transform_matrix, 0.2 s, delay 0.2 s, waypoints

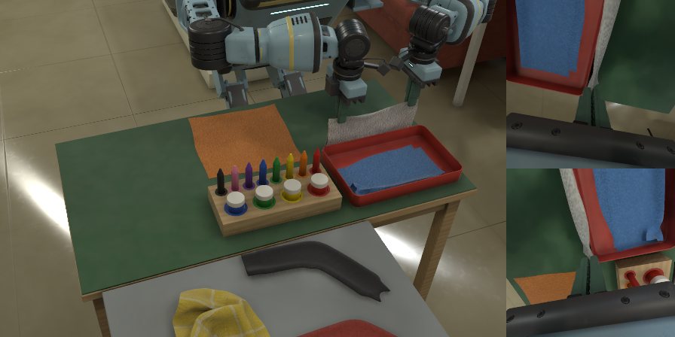R 527 -38 882, 0 0 -100, 100 -1 0, 2. L 526 158 884, 0 -1 -100, -100 0 0, 2. Base. Camera 1516 -652 1731, -69 27 -67, 36 93 1
right matrix: 0.006 1.000 0.000 0.527 1.000 -0.006 -0.005 -0.038 -0.005 0.000 -1.000 0.882; gripper: 0.002
left matrix: -0.004 -1.000 -0.004 0.526 -1.000 0.004 -0.009 0.158 0.009 0.004 -1.000 0.884; gripper: 0.002
base: 0.000 0.000 0.000

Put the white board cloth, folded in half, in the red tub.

right matrix: 0.008 1.000 0.007 0.568 1.000 -0.008 0.000 -0.043 0.000 0.007 -1.000 0.872
left matrix: -0.002 -1.000 -0.003 0.567 -1.000 0.002 -0.009 0.153 0.009 0.003 -1.000 0.874
